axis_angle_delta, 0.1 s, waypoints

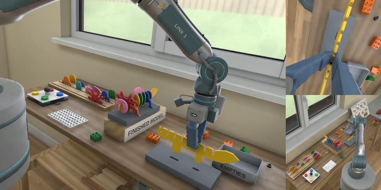R 496 -490 103, 0 0 -100, 99 13 0, 5. Base. Camera -80 -763 481, 70 62 -35, 69 -72 10

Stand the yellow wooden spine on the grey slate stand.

position: 0.0 0.0 -0.2; rotation: -0.67 0.74 0.01 0.3; gripper: 0.0
base: 0.1 0.0 0.0
